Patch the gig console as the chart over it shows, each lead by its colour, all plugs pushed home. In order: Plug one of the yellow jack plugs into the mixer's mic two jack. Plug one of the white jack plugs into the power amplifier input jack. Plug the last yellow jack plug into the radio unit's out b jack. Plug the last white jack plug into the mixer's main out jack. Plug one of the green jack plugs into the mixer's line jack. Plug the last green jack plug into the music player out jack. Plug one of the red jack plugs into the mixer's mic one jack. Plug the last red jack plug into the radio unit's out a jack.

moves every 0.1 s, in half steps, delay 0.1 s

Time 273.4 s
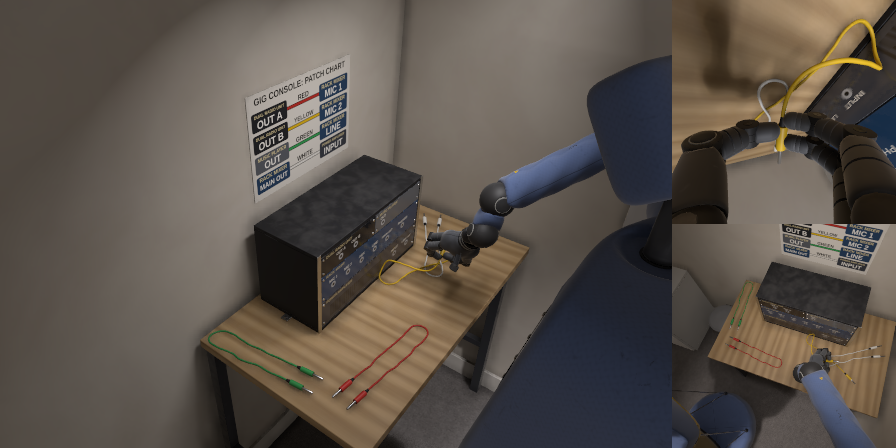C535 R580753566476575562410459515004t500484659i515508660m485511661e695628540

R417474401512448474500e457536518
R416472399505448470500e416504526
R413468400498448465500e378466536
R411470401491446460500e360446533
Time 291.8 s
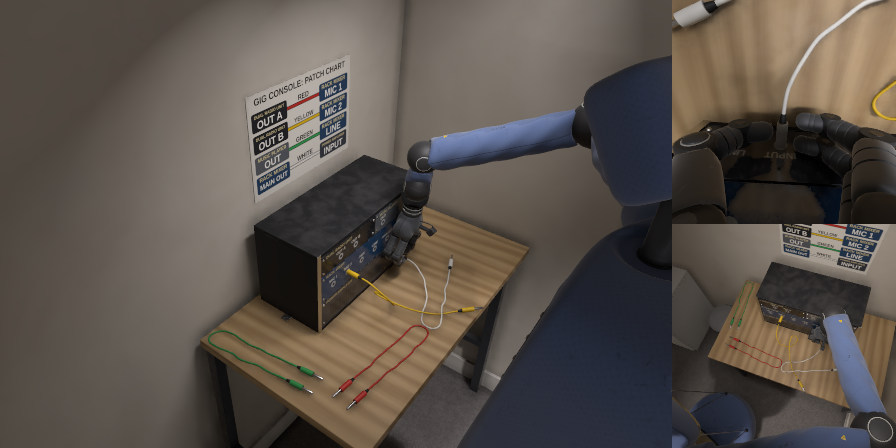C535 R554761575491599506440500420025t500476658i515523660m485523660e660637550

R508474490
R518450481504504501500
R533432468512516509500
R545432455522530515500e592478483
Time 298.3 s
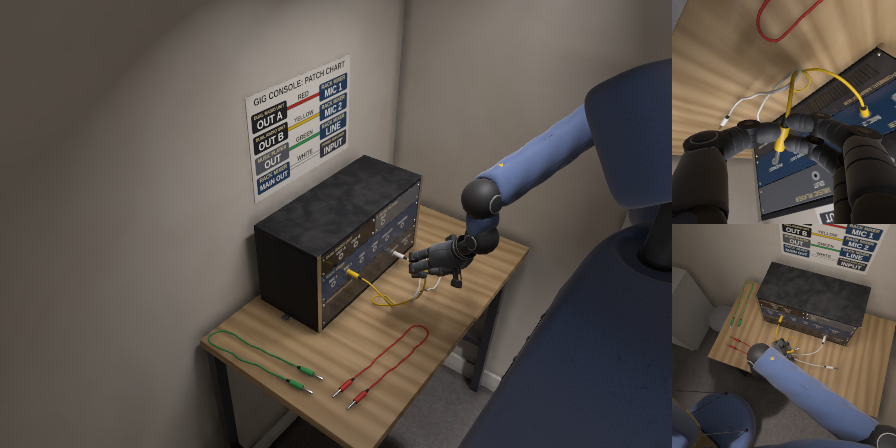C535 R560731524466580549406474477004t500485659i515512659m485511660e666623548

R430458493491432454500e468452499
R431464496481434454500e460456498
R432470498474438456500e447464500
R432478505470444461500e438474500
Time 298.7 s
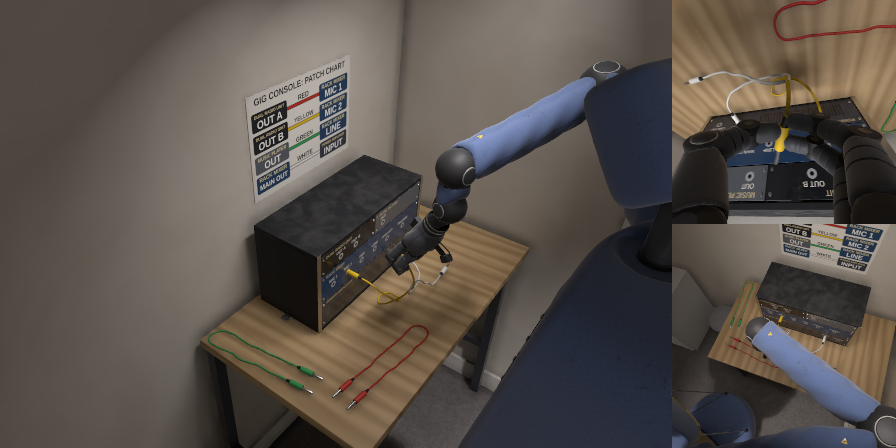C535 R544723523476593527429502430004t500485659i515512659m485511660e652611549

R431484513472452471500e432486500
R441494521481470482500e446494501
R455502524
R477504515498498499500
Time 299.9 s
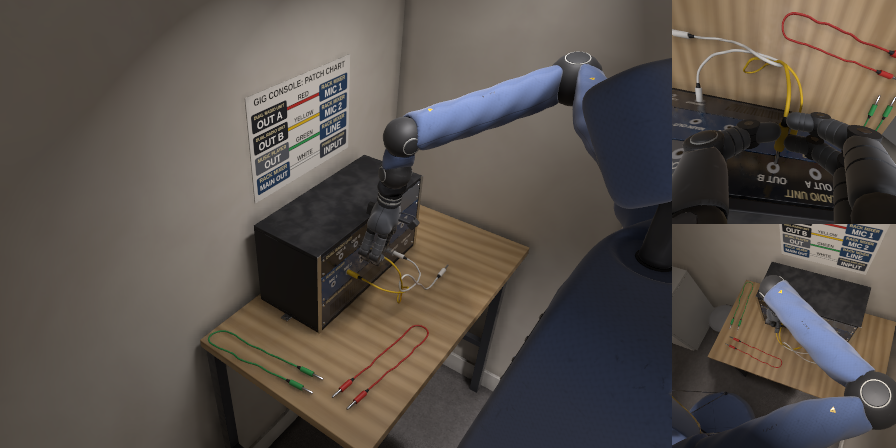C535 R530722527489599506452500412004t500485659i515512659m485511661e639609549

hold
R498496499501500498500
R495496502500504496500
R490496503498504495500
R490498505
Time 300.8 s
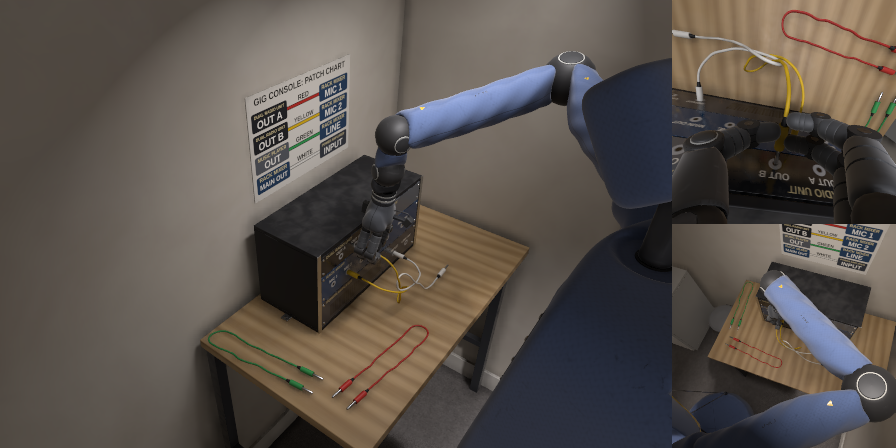C535 R527722529491600505450500413004t500485659i515512659m485511661e635608548

R490496503
R490498503
R492498504
R490496505502500501500t500515491i500489494
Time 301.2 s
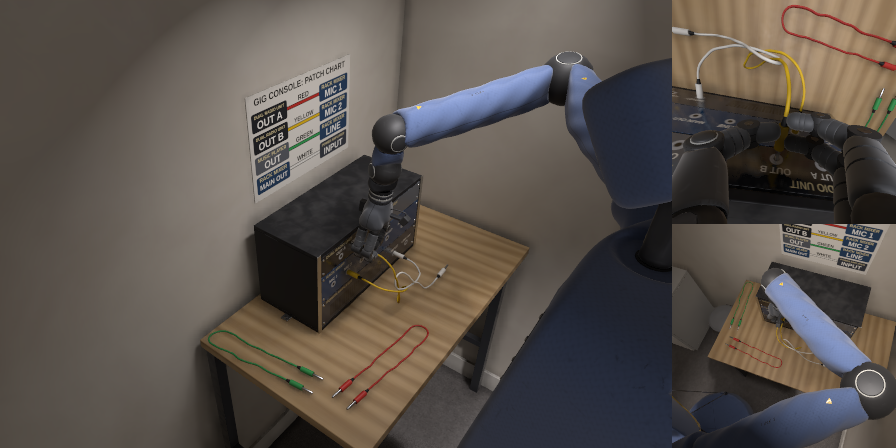C535 R526722531491600505450500414004t500485659i515512660m485511661e634609548

R489496507t500517489i500488493m500485491
R487498506t500518488i500486492m500483490
R490498505t500519487
R488496504
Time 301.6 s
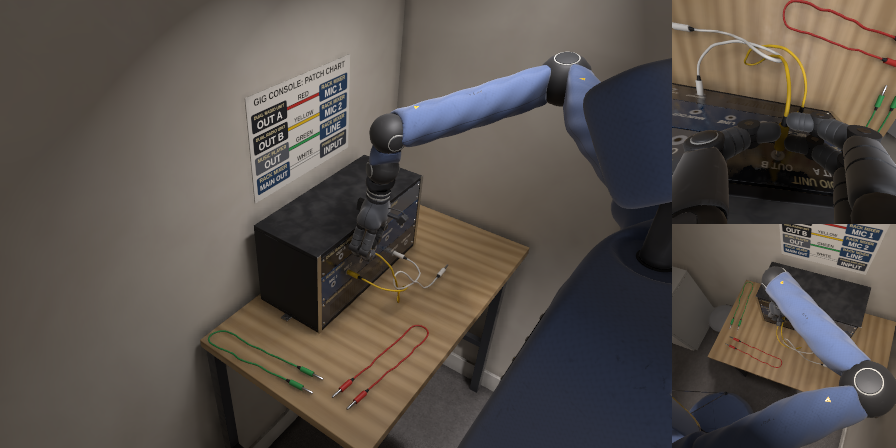C535 R524722532491599505450500414004t500485659i515512659m485511661e633609548

R486496508i500486492
R484496509
R484498509501500503500
R485498507
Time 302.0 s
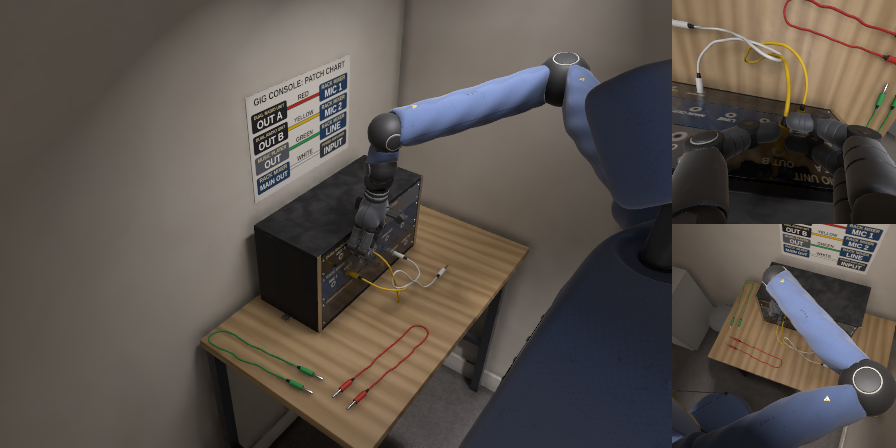C535 R523722533491599505450500414004t500485659i515512659m485511661e631609548

R486496508
R485496507
R485496507
hold
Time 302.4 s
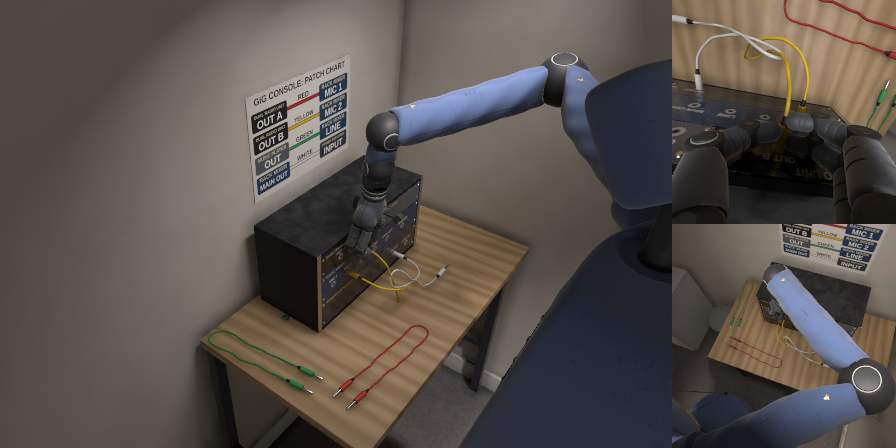C535 R522722534490599506450500414004t500485659i515512659m485511661e631609548

hold
R490496503t500517489i500488494m500485491e494494498
R496496500t500507495i500497498m500495496e500480496
R496496499t500495500i500507501m500507499e500476496
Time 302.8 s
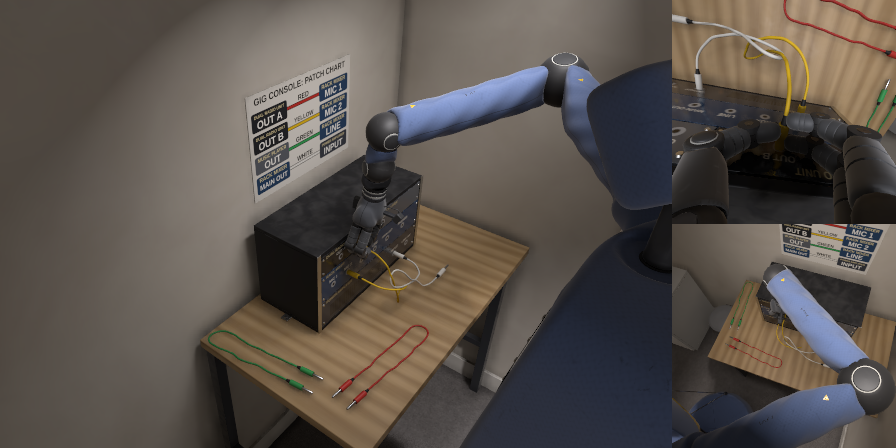C535 R522722534490599506449500414004t500485659i515512659m485511661e631609548

R497494497t500491501i500511501m500511499e500480496
Rt500490501i500511501m500513500e499488497
R501496496t500493500i500507501m500508501
Rt500498499i500502500
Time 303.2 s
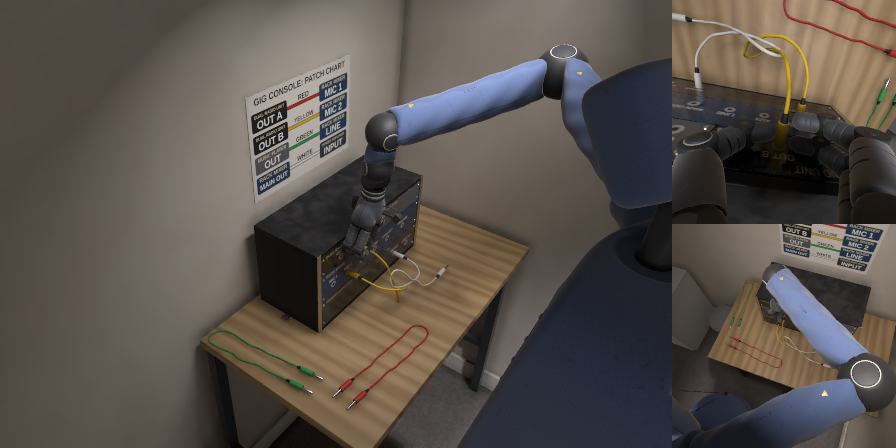C535 R521722534490599506450500414020t500478659i515520660m485520659e630604547

Rm500500501
Rt500501500m500499500
hold
R503486492
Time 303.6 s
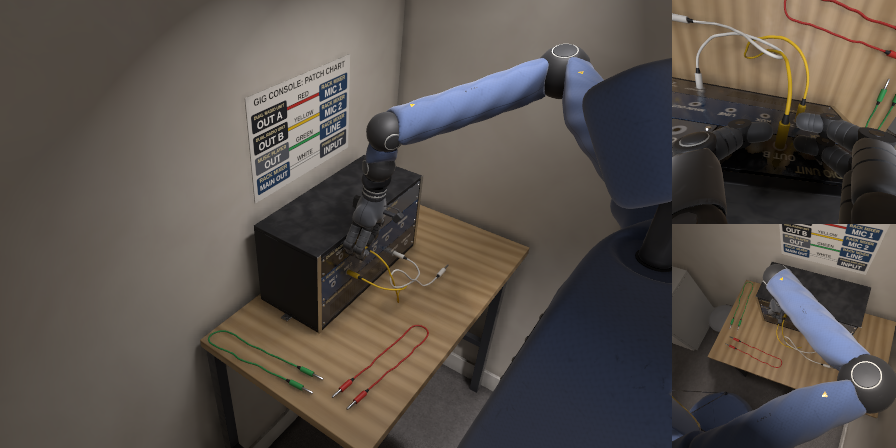C535 R521721534490599506450500414025t500476659i515523660m485523660e631604547

R510466489
R526442486505506504500
R545422487513514511500
R558422498526526522500e596468493
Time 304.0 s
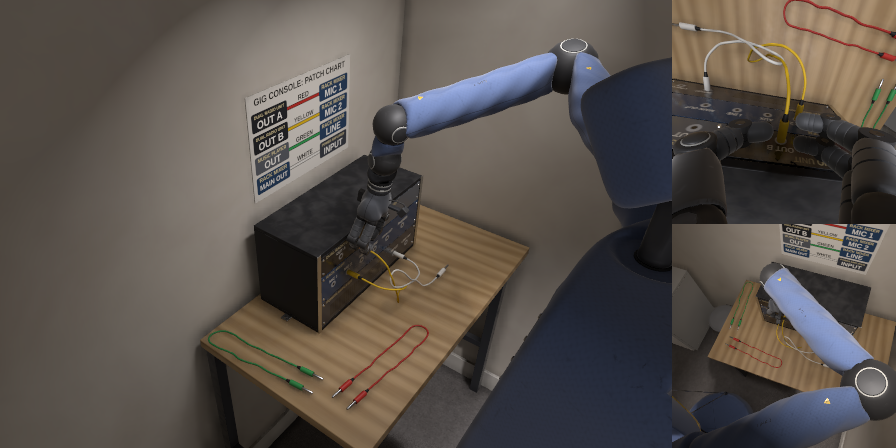C535 R525714532488599509447501415024t500476659i515523660m485523660e634601547

R565444514534538534500e605486492
R568472525538546542500e608512495
R570494535534550547500e606536497
R573518540527554548500e596556499
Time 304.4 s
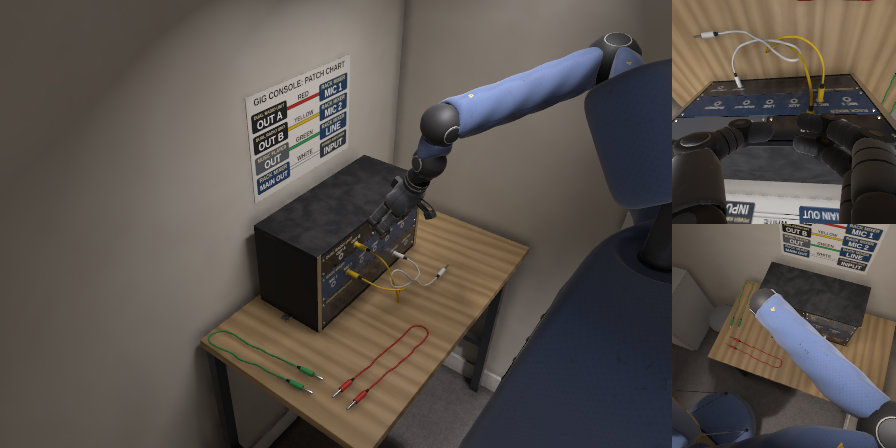C535 R540704538469586540422501437024t500476659i515523660m485522660e660599545

R580544544517556547500e596574499
R583566546504556542500e593584496
R581580547494554534500e591582491
R577584546484552526500e579574489
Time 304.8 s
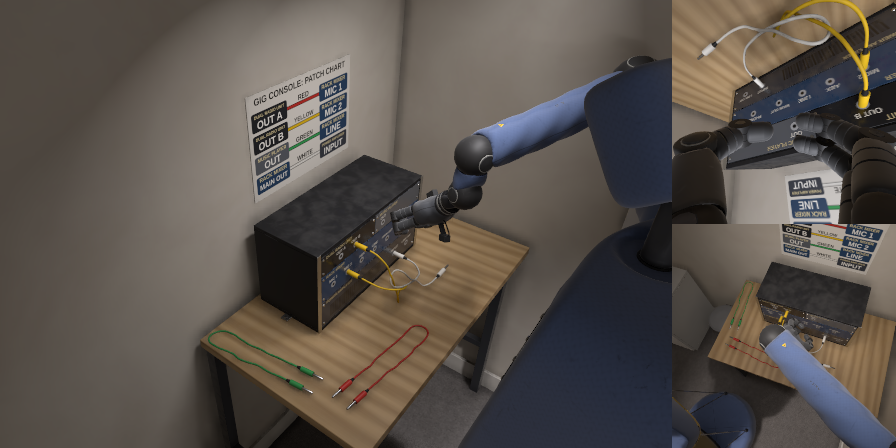C535 R555713547464574557407480468024t500476659i515523660m485522660e674609545

R575586545476550519500e571560486
R573584546466552511500e557538485
R570580547454554502500
R564570545447552493500
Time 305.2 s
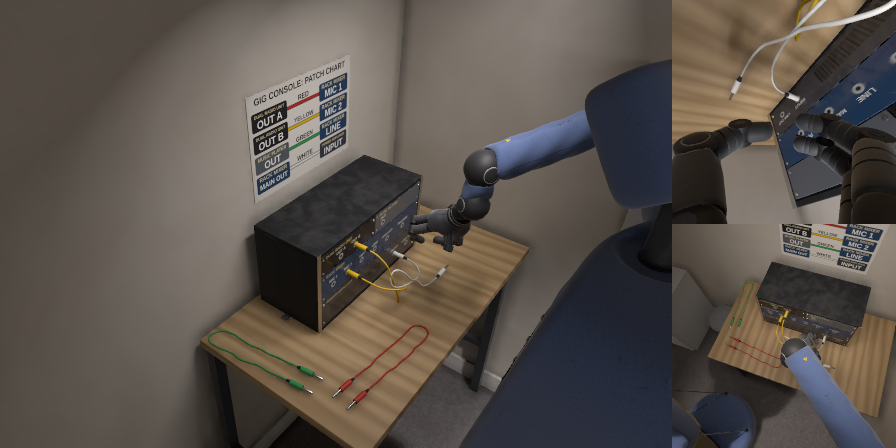C535 R572734559479584549407468515024t500476659i515523660m485522660e688622542

R559562543444550485500
R552560538447546481500
R543560533453542476500e444512520
R530558522466532481500e442514519
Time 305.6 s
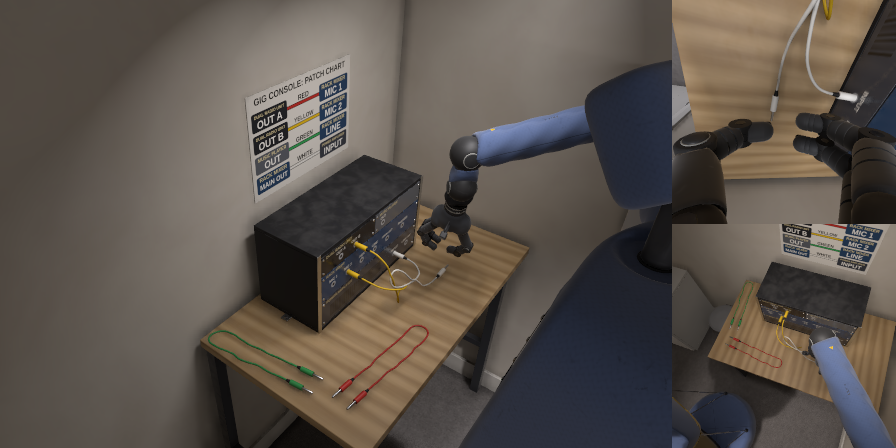C535 R583747566499598522414488550024t500476659i515523660m485522660e685623543

R515550510483516489500
R506534500495506496500
R501514496
R499500497
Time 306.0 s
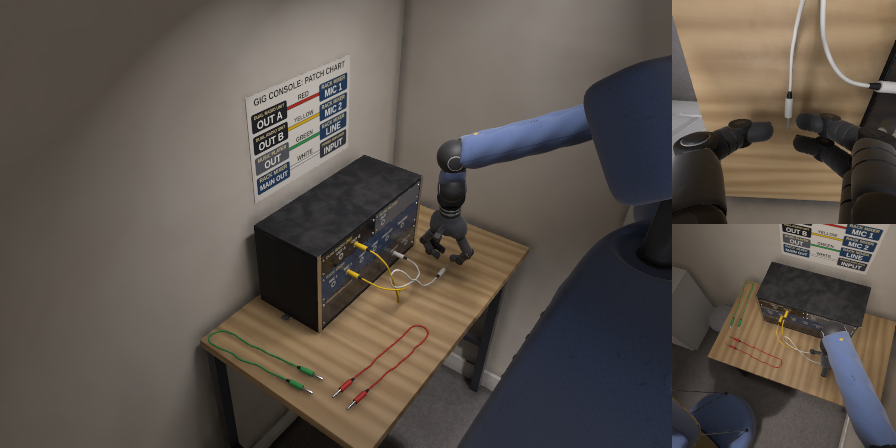C535 R586756568508599509421500561024t500476659i515523660m485522660e677626546

hold
hold
hold
hold
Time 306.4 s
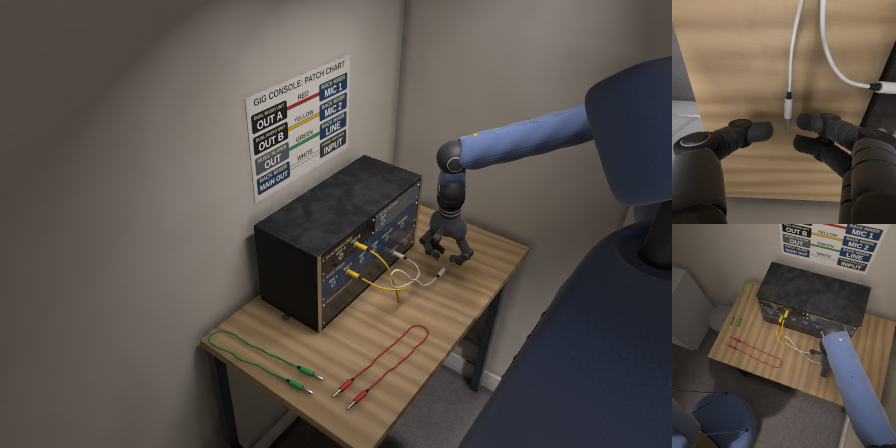C535 R586756568508599510420500561024t500476659i515523660m485522660e677627546

R501494498
hold
hold
hold
R497510497501498498500
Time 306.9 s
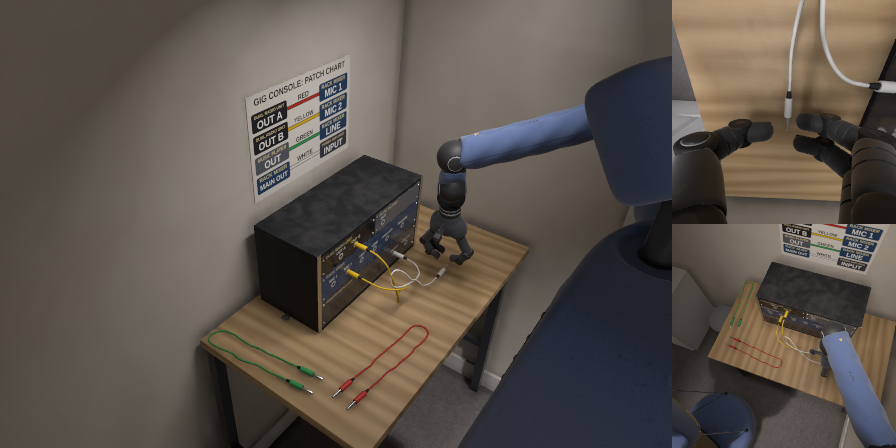C535 R586756568507599510420500561024t500476659i515523660m485522660e677627546

R495524496
R493540495500498500500
R493548495500498500500
R494548493
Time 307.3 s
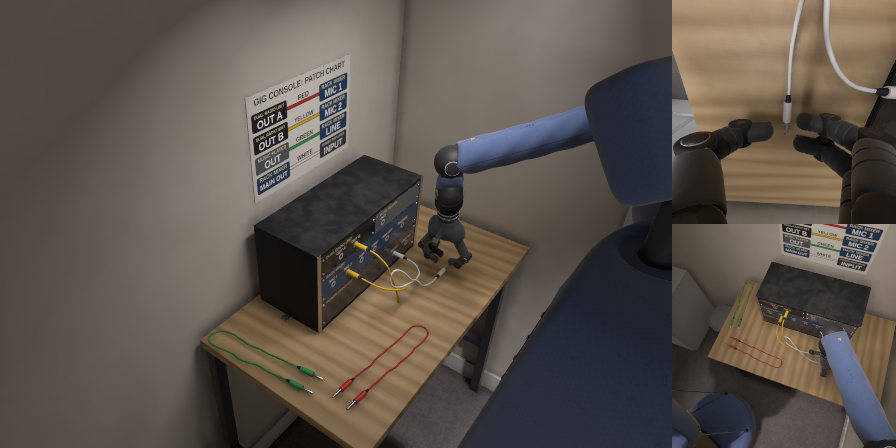C535 R585761568508599510420501560024t500476659i515523660m485522660e675629547

R490540492e481520506
R489530494
R491522495t500504500i500496500m500496500
R495514496t500505500i500495500m500495500
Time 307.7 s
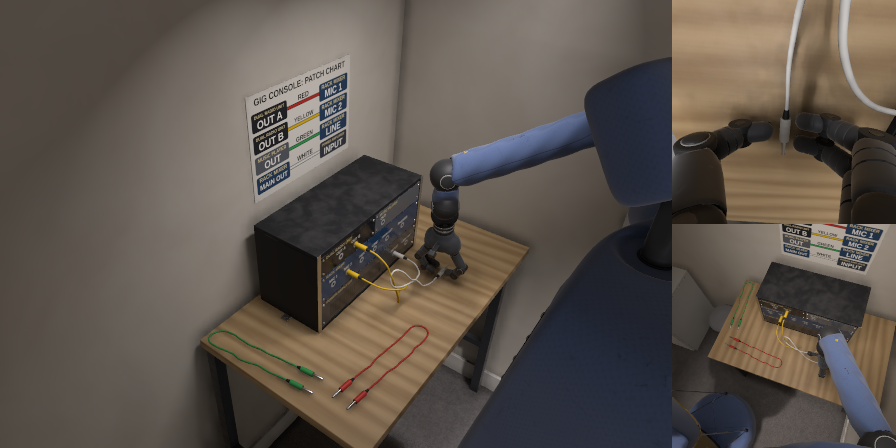C535 R583771567508599510419501559024t500476659i515523660m485522660e670634548

R497508497m500495500
R499504497t500504500i500495500m500495500
R501504498t500503500i500496501m500495500
R501504496t500503500i500496501m500495500
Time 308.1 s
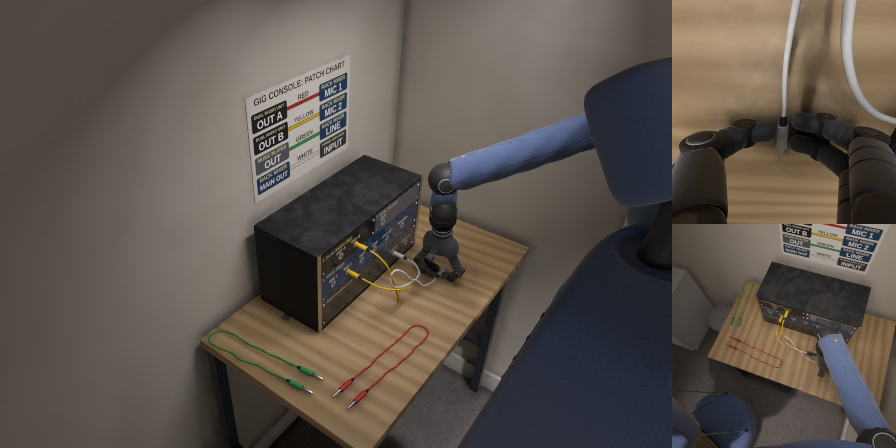C535 R583773567508599510419501559013t500481659i515517659m485516660e669635548

Rt500504500i500497502m500495500
Rt500499500i500497502m500500499
Rt500502498i500499500m500497498
Rt500510494i500493497m500491495
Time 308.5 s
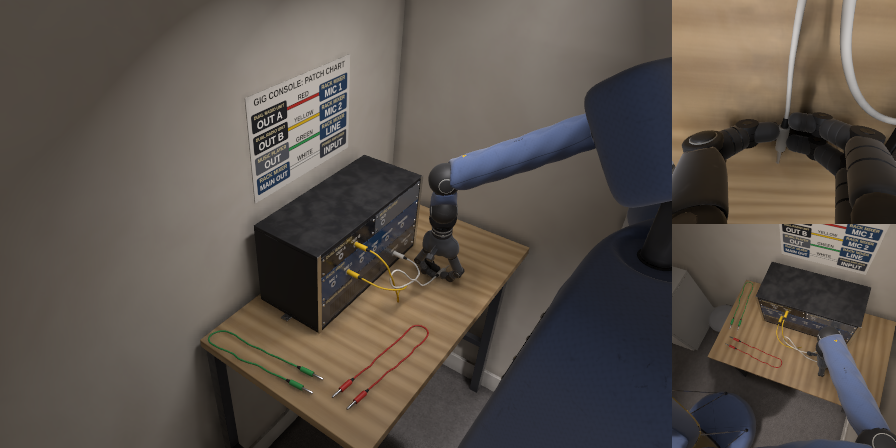C535 R583773567508599510419500559008t500483659i515514659m485514661e670635548

Rt500517490i500488494m500485493
Rt500518489i500487494m500484492
hold
Ri500487494
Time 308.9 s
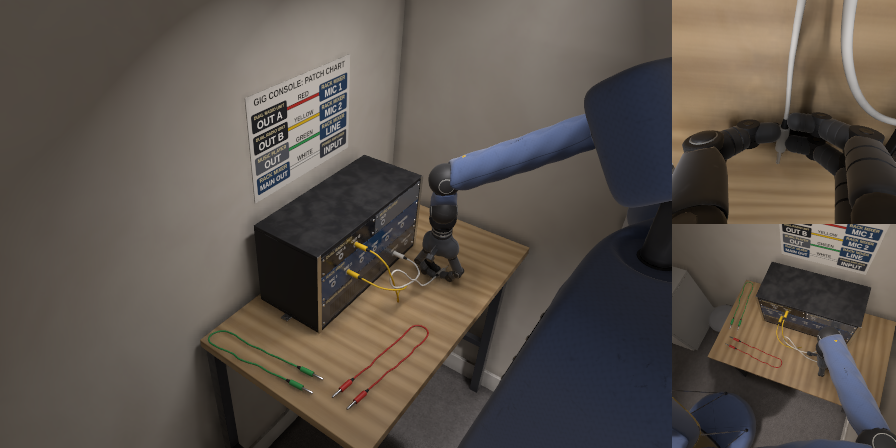C535 R583773567508599510419500559005t500485658i515513658m485512659e670635548

hold
R501496496
R501478496
R500452496504496501500
R493426491514480507500
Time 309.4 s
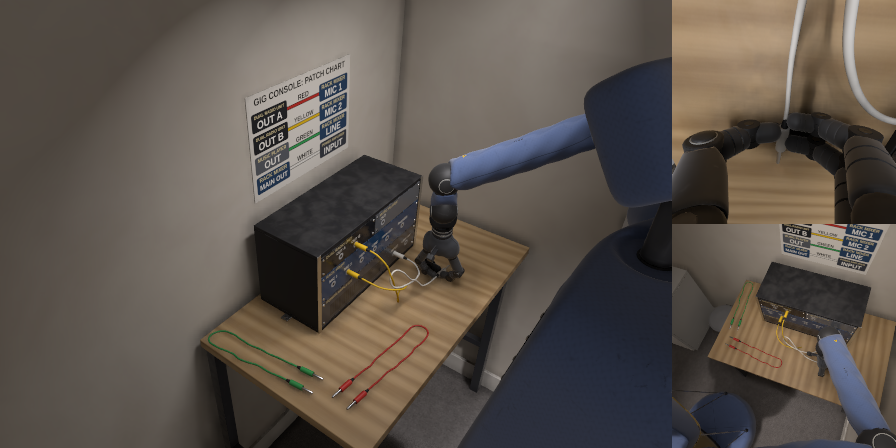C535 R583771567508599510419500559004t500485658i515512658m485512660e671634548

R487414482527462512500e561464484
R480420478538448514500e566470482
R477434476543440512500e565484481
R470446476541434505500e553494483
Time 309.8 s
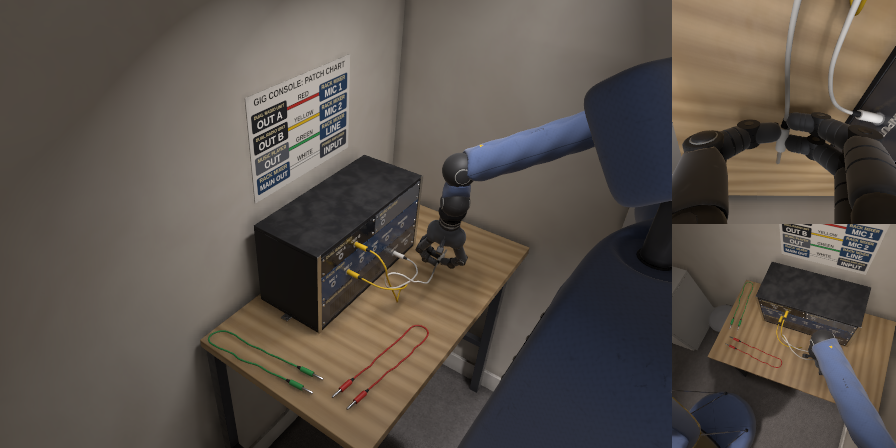C535 R580757565496596527408486537004t500485658i515512658m485512660e681628545

R469450476536432494500e534494489
R467452475526430482500e510484495
R465454474518428475500e493478502
R462462475507428469500e482474504
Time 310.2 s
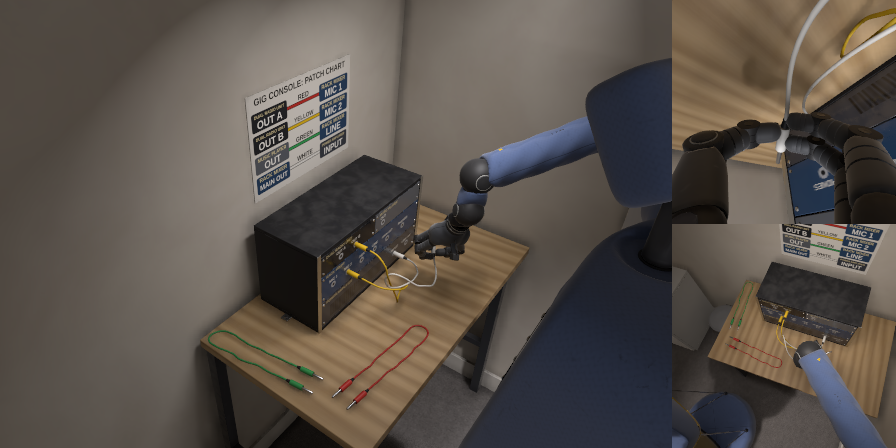C535 R574746561481588544402486486004t500485658i515512658m485512660e687625543

R463468478495430466500e475468505
R466478481482432468500e470470506
R467484486472436471500e463472508
R459494495469444476500
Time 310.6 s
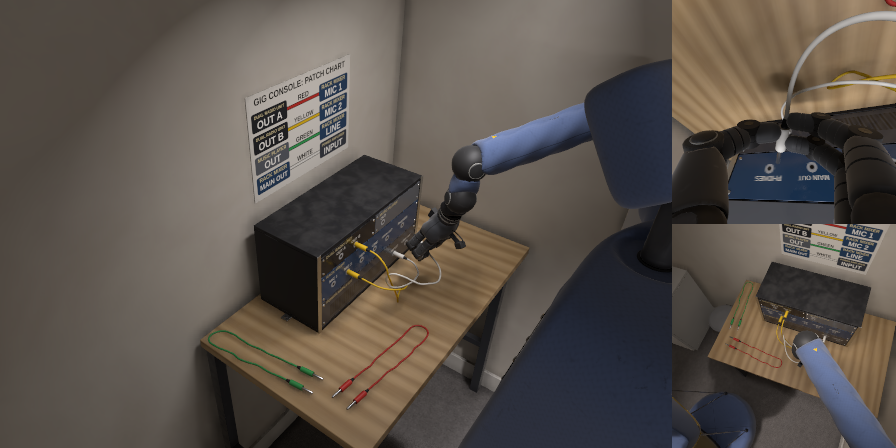C535 R566740556481594530425506434004t500485658i515512658m485512660e679616545

R452498508471454481500
R453504517481472489500
R460504521491488497500
R478502513
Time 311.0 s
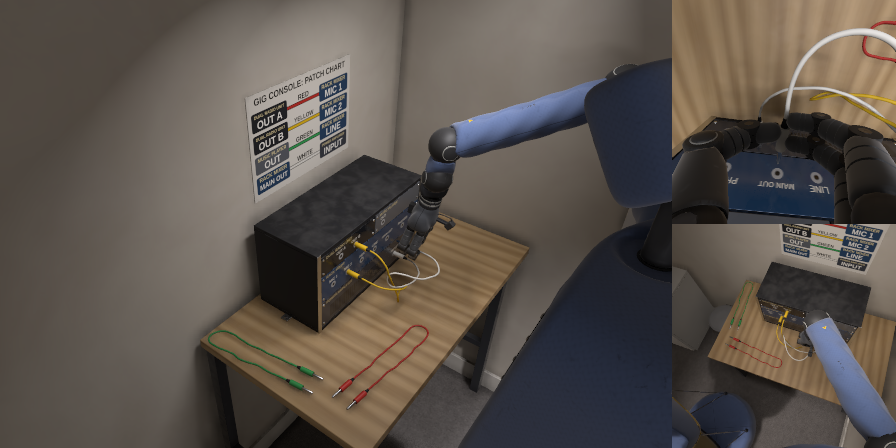C535 R558740557487599510446501416004t500485658i515512658m485512660e669615547

R492498504
hold
hold
hold
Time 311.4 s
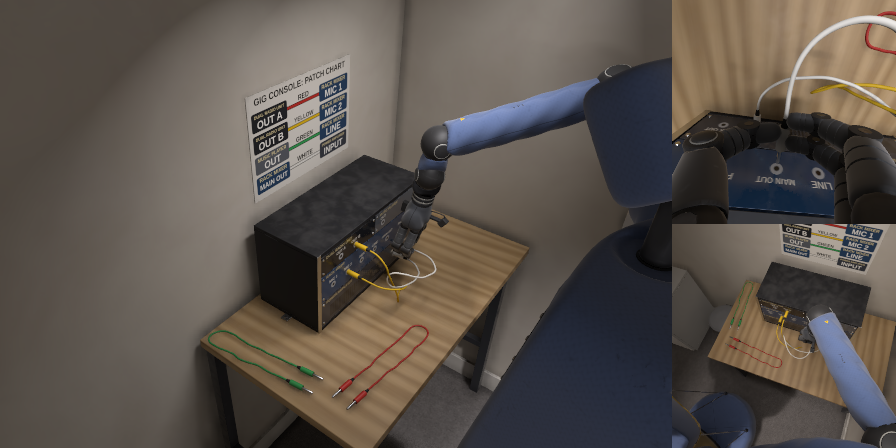C535 R555741559487599508447500415004t500485658i515512658m485512660e666615547

hold
hold
hold
hold
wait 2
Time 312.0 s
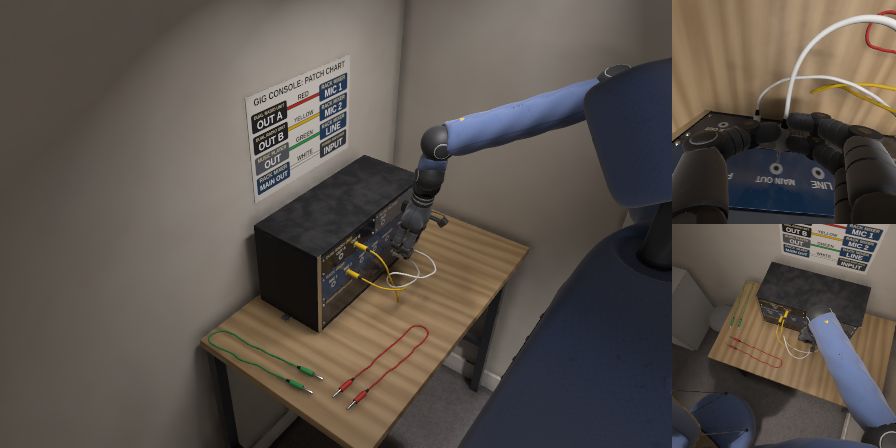C535 R555741559486599508447500415004t500485658i515512658m485512660e666615547

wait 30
R496496500500502500500
R492496504
R490498505
R490498503
R490496503
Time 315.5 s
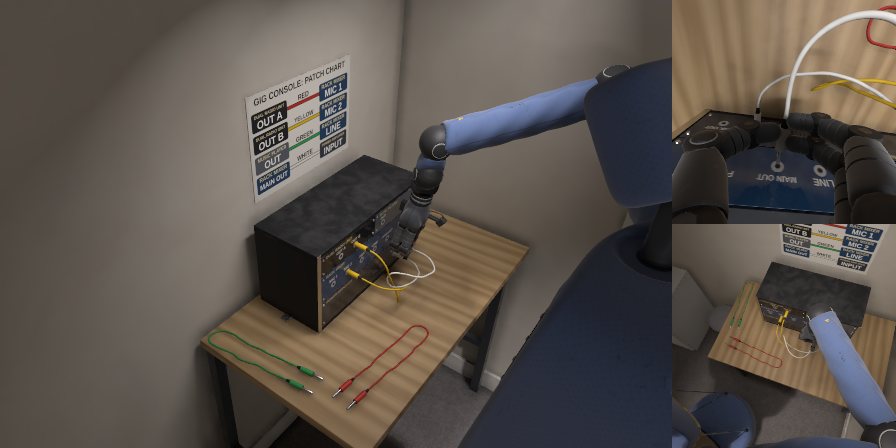C535 R553741560487599508446500416004t500485658i515512658m485512660e664616548

R490496503
R490496505
R492498505
R492496504
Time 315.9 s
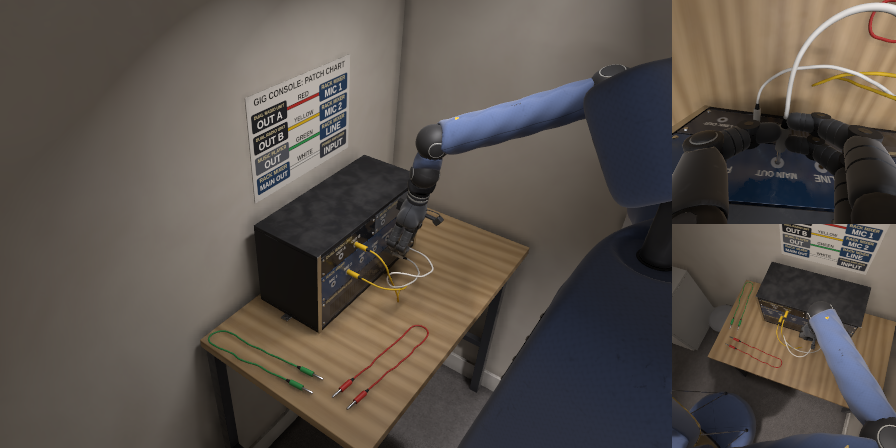C535 R552741562487599508446500416004t500485658i515512659m485512660e663616548

R492496504
R490496503
R490498505
R489498507
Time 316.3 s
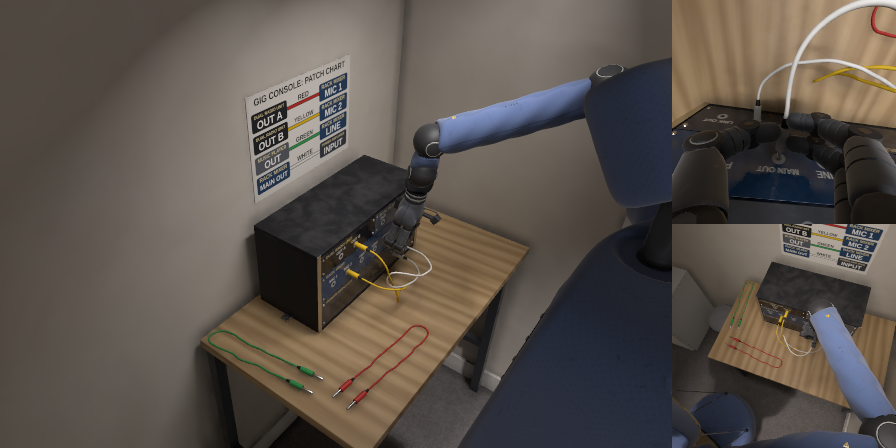C535 R550741563487599508446500416004t500485658i515512659m485512660e661616548

R487496506
R488496504
R487496506502500501500
R486496508
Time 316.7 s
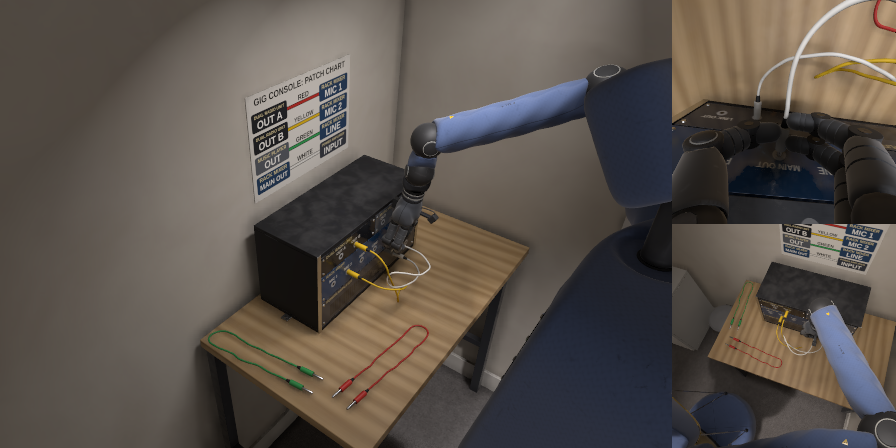C535 R549741564487599508446500416004t500485658i515512659m485512660e660616549

R484496509
R483496511
R484496509
R486496508
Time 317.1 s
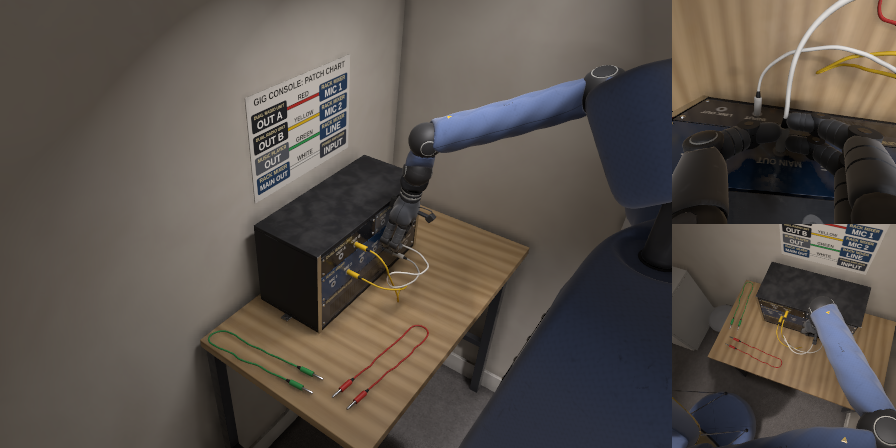C535 R547741565486599509446500416004t500485658i515512659m485512660e658616549

R487496506
hold
R487496506
hold
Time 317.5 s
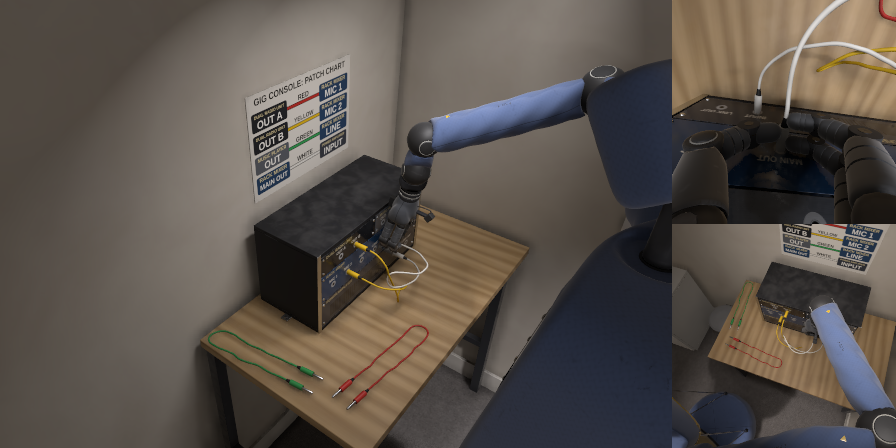C535 R546741566486599509446500416004t500485657i515512658m485512660e658616549

hold
R492496504t500516490m500485492
R496496500t500508495i500495497m500493496
R496494499t500496500i500505500m500505499
R496494499t500491502i500510501m500510500
Rt500490502i500511502m500511501
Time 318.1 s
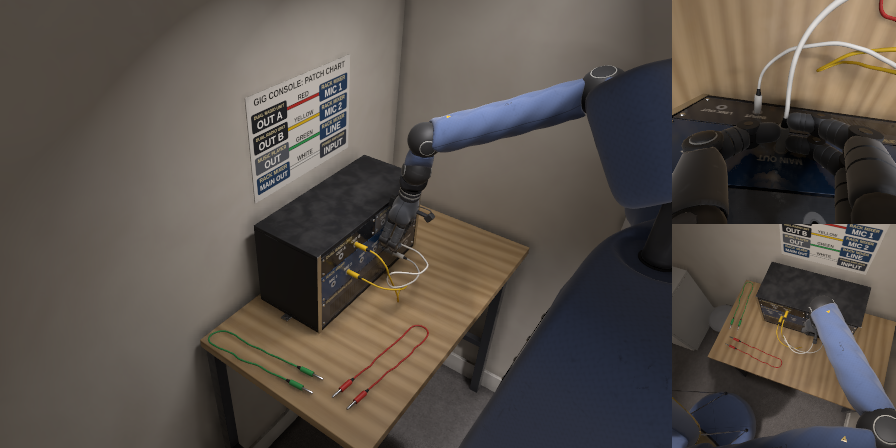C535 R546741566486599509446500416006t500484658i515513658m485513660e658616549

R501496496500500500500t500492501m500508501
Rt500497500i500503501
Rt500500499m500501500
Rt500501500
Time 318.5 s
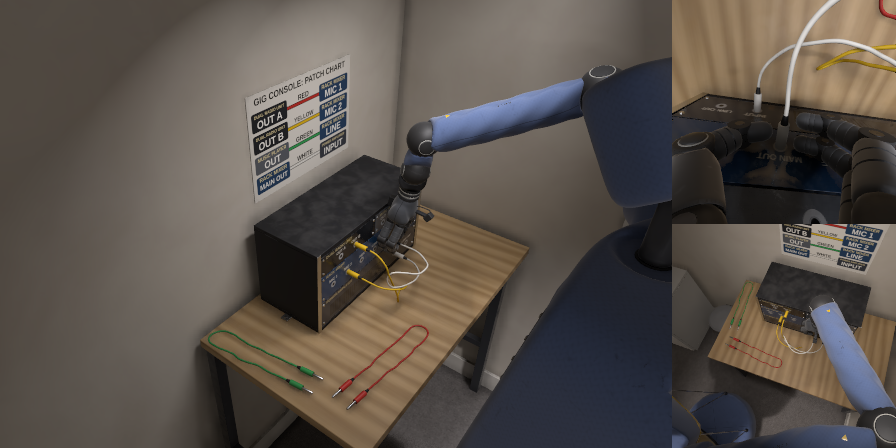C535 R546741566486599509446500416026t500475659i515523660m485523660e658616549

Rm500499500
R503486492
R512464485
R516434474506494502500
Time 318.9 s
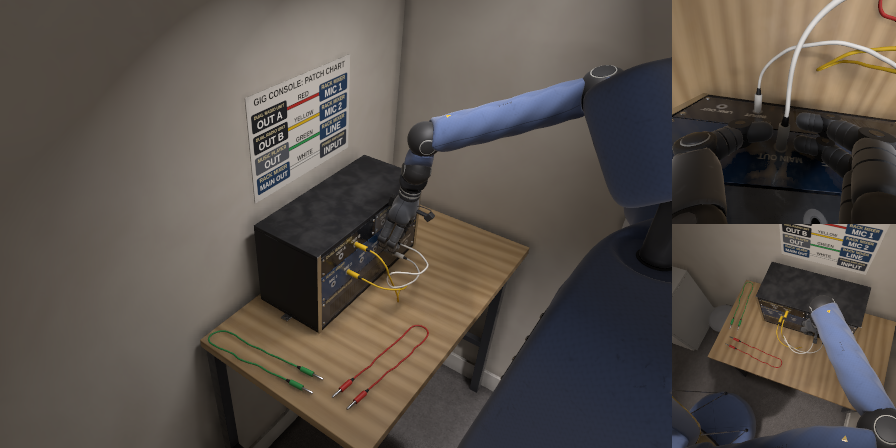C535 R546740566486599509446500416025t500476659i515523660m485523660e659616549

R513408460511484504500e543458486
R497392445521472506500e540448485
R477388434531458509500e532448484
R459392427540448508500e516448487
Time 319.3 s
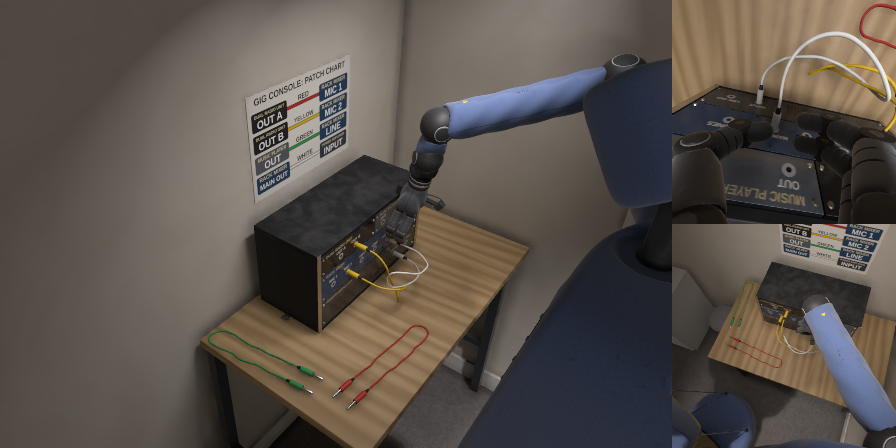C535 R549723559481597515455506411025t500476659i515523660m485522660e667608546

R453398425547444507500e496450488
R446406422550440504500
R441418416552438498500
R436442412551436493500e437462498
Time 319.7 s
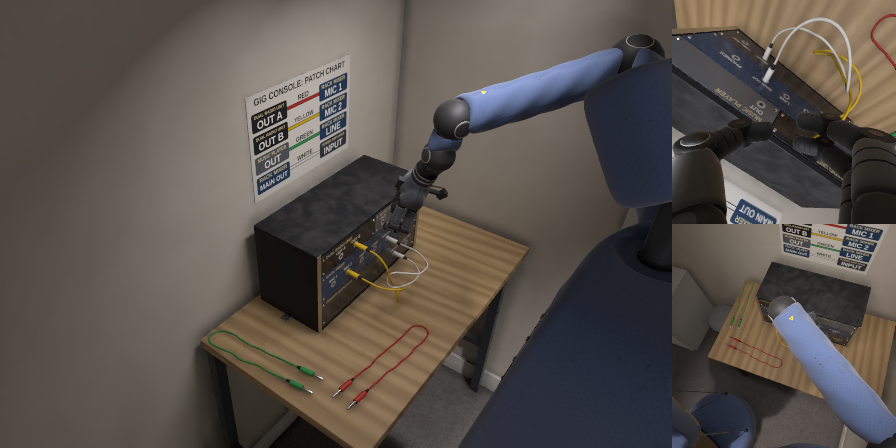C535 R539702544466587535492534406025t500476659i515523660m485522660e666596543

R431468409549434488500e419468500
R430500408547434483500e402486504
R428526407544434478500e388506508
R430552406541434477500e388524508
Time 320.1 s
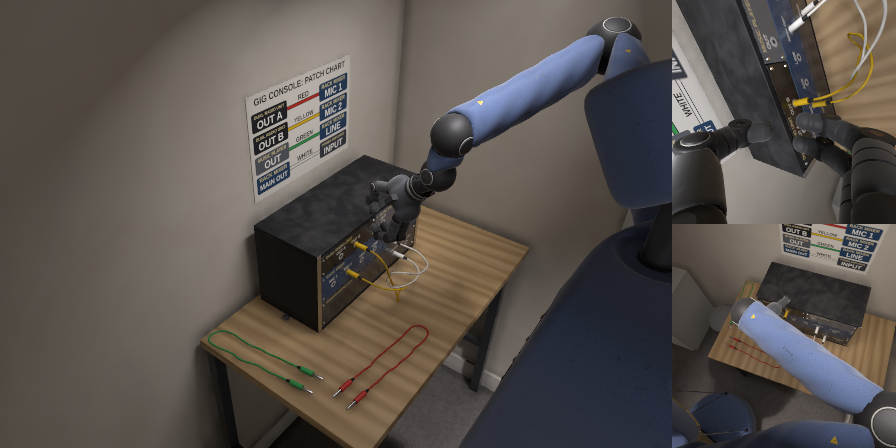C535 R523695524452575546541565436025t500476659i515523660m485522660e641588543

R433570409535434475500
R436578412531438473500
R436580414528438470500
R433580416524438464500e387538488
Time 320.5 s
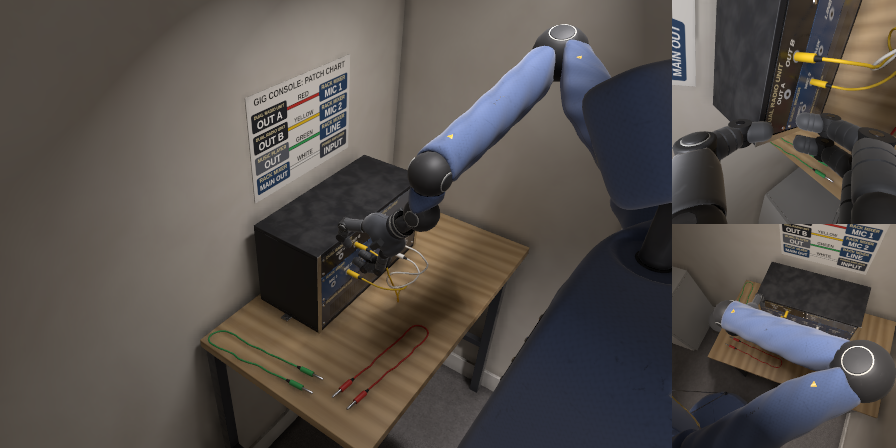C535 R511708508447574542571566474025t500476659i515523660m485522660e622594544

R433578416522438457500
R433574416518438451500
R436570419511438447500
R438564426504440444500
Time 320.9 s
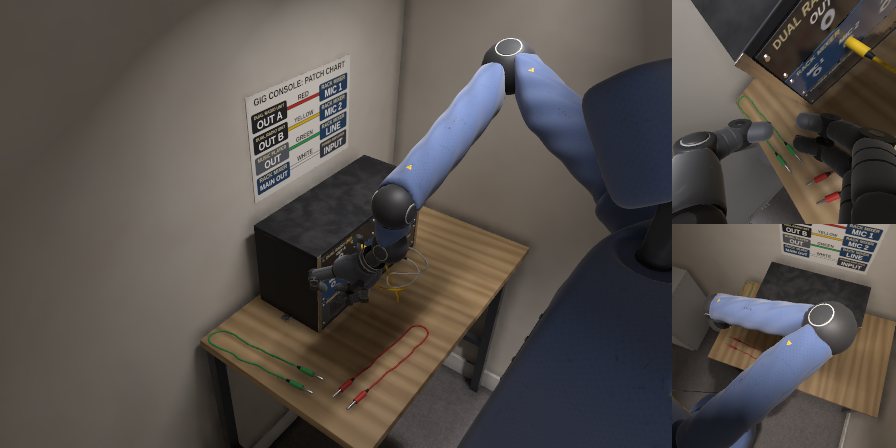C535 R497725491454583532589542520025t500476659i515523660m485522660e594599538

R440558431496440441500e384512444
R443554434491442439500
R444552437485444441500
R448554440483448447500
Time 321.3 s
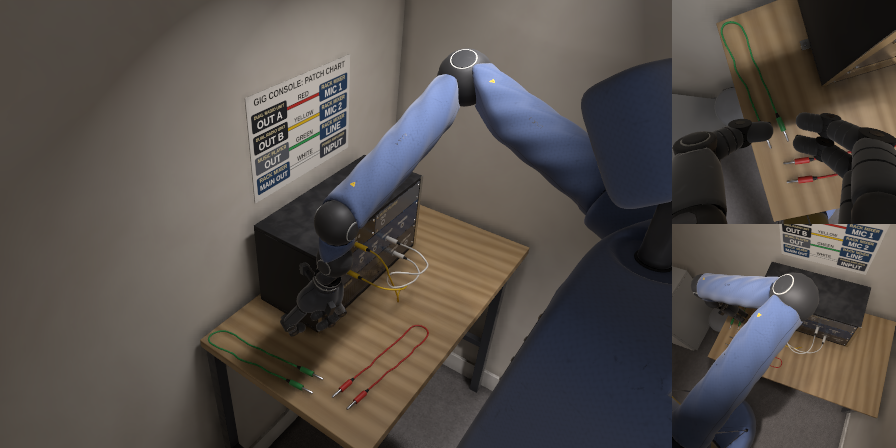C535 R484740475486598515578502562025t500476659i515523660m485522660e562603522

R452558446481452453500
R465558457483462464500
R480554473489478479500
R493538491
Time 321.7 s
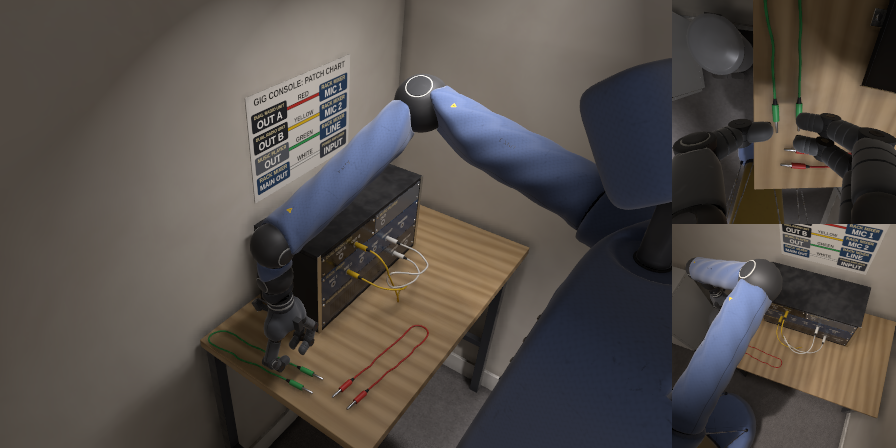C535 R476753465514599503554490584025t500476659i515523660m485522660e543612509

R501520498498498499500
hold
hold
hold
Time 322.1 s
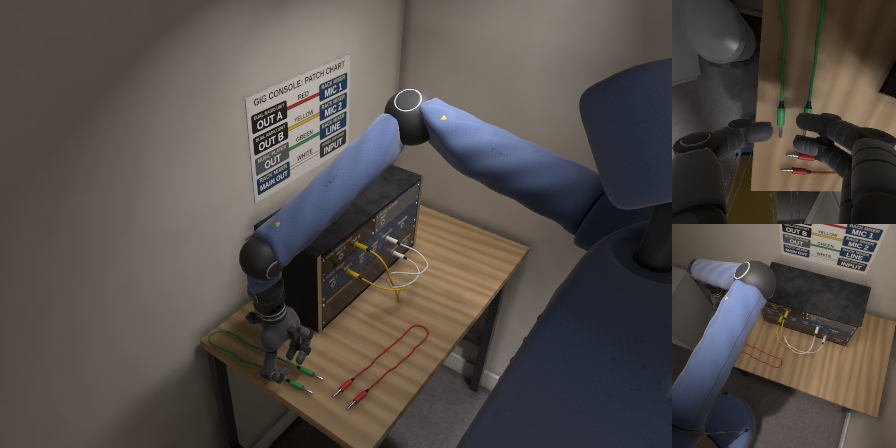C535 R476757464515599501552491585025t500476659i515523660m485522660e543614509

R500508496
R502522494
R504540495501498498500
R506548496
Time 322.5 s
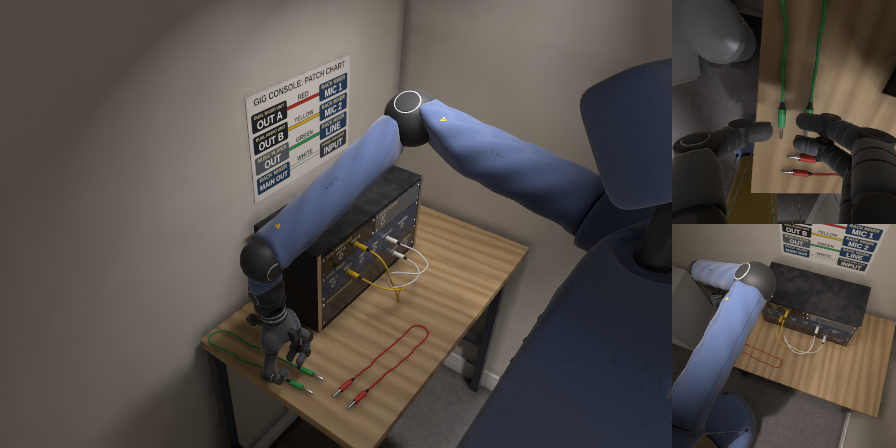C535 R476759464515599501552491585025t500476659i515523660m485522660e542616509

R503548497500498500500
R501540498
R501530498
R501520498t500504500i500496500m500496500
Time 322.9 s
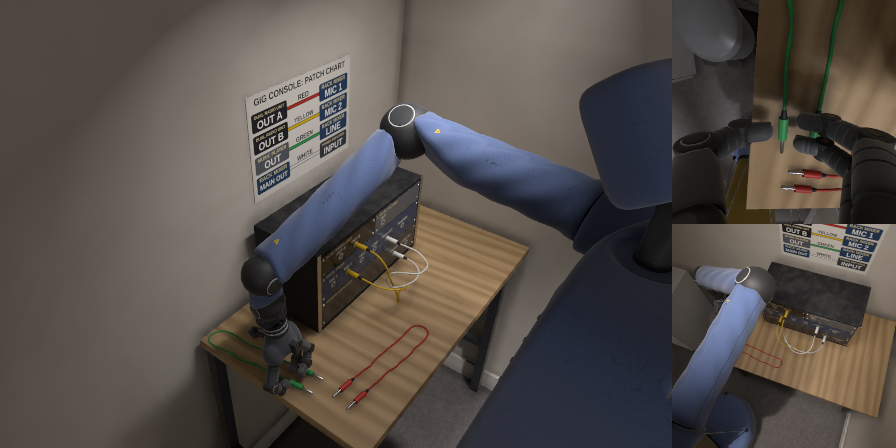C535 R476769464516599501551491586025t500476659i515523660m485522660e540623508

R501512496t500505500i500495500m500495500
R500510496i500495500m500495500
R499508497t500504500i500495500m500495500
R499506497t500503500i500495500m500495500
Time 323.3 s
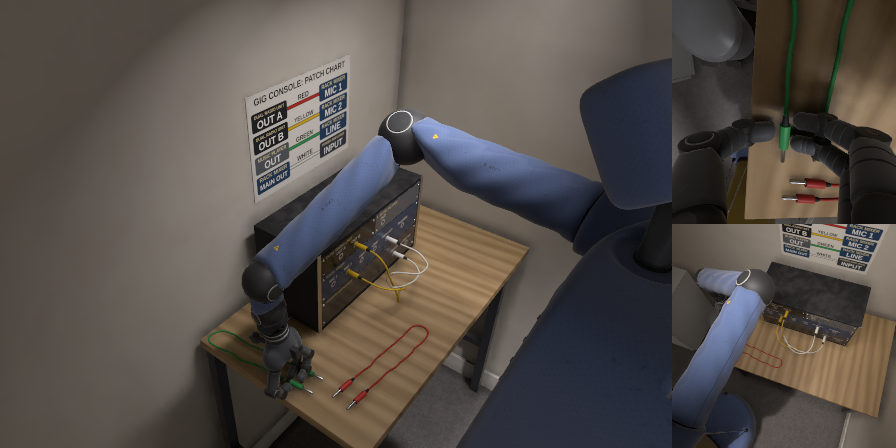C535 R476773463516599501551491586015t500481658i515518660m485518660e540626507

Ri500495500m500499500
Rt500502500i500495500m500501500
Rt500503500i500495500
Rt500499500i500496500
